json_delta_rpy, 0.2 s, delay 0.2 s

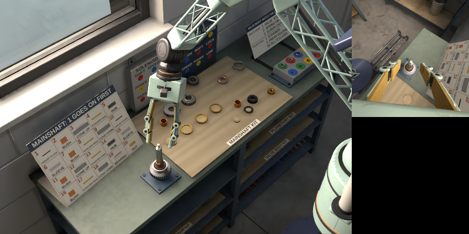R 620 449 219, -23 42 -88, 88 48 0, 74. Camera -238 1136 1531, 50 -45 -74, -68 -73 -2

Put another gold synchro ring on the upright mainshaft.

{"arm": {"position": {"x": 6.4, "y": -15.6, "z": -8.1}, "rotation": {"roll": -3.4, "pitch": 1.9, "yaw": -7.2}}}
